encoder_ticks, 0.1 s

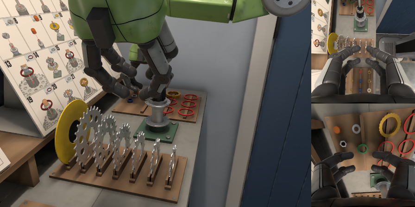R joints 1 13 38 43 142 115 -36, 580 -207 36, 0 1 -100, -100 6 0, 38, tips 18 -27 131, 18 27 130, -18 27 131, -18 -27 131. L joints 9 -19 90 34 83 -135 51, 498 129 189, 0 -53 -85, -100 0 0, 12, tips 18 14 147, 18 -14 146, -18 -14 146, -18 14 146. Torso joints 786. Base. Camera 397 435 300, 22 -89 -41, -97 -24 2
2063,2195,2481,2535,3666,3357,1640,38,18,-27,131,18,27,130,-18,27,131,-18,-27,131,2147,1826,3070,2433,2995,512,2624,12,18,14,147,18,-14,146,-18,-14,146,-18,14,146,786,0,0,2048

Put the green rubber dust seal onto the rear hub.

2064,2194,2472,2534,3679,3333,1611,38,18,-27,131,18,27,130,-18,27,131,-18,-27,130,2147,1825,3071,2433,2996,511,2625,12,18,14,146,18,-14,146,-18,-14,146,-18,14,146,786,0,0,2048
